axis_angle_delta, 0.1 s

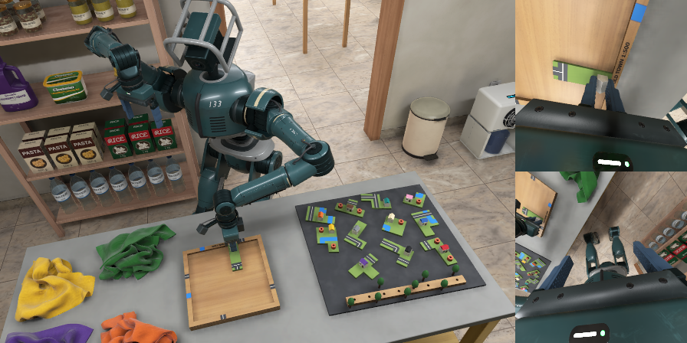R 350 -42 405, 0 0 -100, 0 -100 0, 110. L 428 284 42, 1 1 -100, -75 -66 -1, 17. Base. Camera 1008 798 1090, -60 -40 -69, -49 87 -8

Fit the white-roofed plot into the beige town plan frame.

left position: 0.0 0.0 0.0; gripper: 3.2
